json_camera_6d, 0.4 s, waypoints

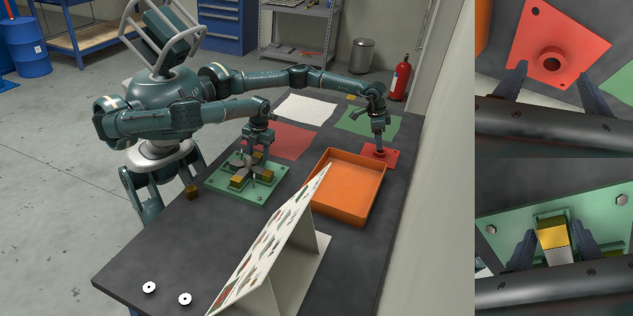R 75 -6 1320, 1 81 59, 87 28 -41, 50. L 542 -65 1367, 26 81 53, 23 -58 78, 70. Base. Camera 819, -1 -81 -58
{"right": {"position": [0.075, -0.006, 1.320], "rotation": [0.492, -0.515, 0.702, 0.871, 0.279, -0.405], "gripper": 0.050}, "left": {"position": [0.542, -0.065, 1.367], "rotation": [-0.939, 0.079, 0.336, 0.231, -0.579, 0.782], "gripper": 0.070}, "base": [0.000, 0.000, 0.000]}

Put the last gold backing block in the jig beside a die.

{"right": {"position": [0.075, -0.018, 1.311], "rotation": [0.492, -0.512, 0.704, 0.871, 0.272, -0.410], "gripper": 0.056}, "left": {"position": [0.542, -0.064, 1.367], "rotation": [-0.939, 0.079, 0.336, 0.231, -0.579, 0.782], "gripper": 0.070}, "base": [0.000, 0.000, 0.000]}
